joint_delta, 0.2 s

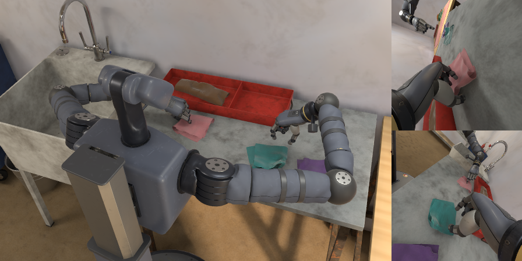R joints 73 64 -68 91 123 -82 -71, 486 -279 117, -1 10 -99, -10 99 10, 26, tips 15 18 125, 15 75 126, 7 43 74, -10 40 66, -21 39 59. L joints 64 60 -79 107 101 -38 -70, 519 157 18, 42 -15 -90, 9 99 -12, 29, tips 14 -16 124, 15 -78 125, 7 -44 75, -10 -40 66, -22 -39 60. Torso joints 606. Base. Camera -539 -555 1141, 62 38 -68, 48 -88 -6

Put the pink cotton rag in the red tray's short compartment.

R500500500500500500500501t500500500i500500500m500500500r500500500l500500500 L496498503496510501493499t501499500i500500500m500500500r500499500l500500500 B500500500
